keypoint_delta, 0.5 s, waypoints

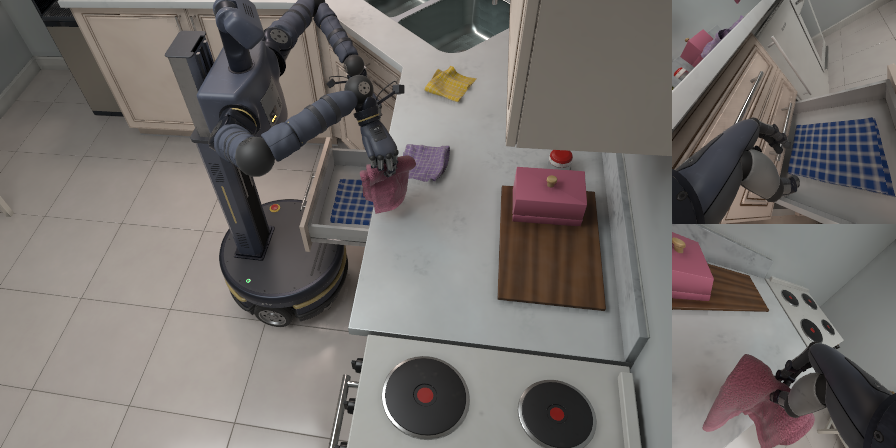R 13 1114 1095, 2 100 -6, 40 -6 -91, 6, tips 18 31 125, 26 52 126, 7 51 126, -10 43 56, -22 42 51. L -46 1448 1655, 2 100 -5, -39 5 92, 41, tips 15 -19 124, 24 -75 126, 6 -75 125, -10 -40 66, -22 -39 60. Base. Camera 2196, -9 77 64, 99 11 0

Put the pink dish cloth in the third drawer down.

R472501568503499492506499506t503546477i490476488m497479486r500500500l501499501 L500500500502500496499500504t500500500r500500500l500500500 B500500500
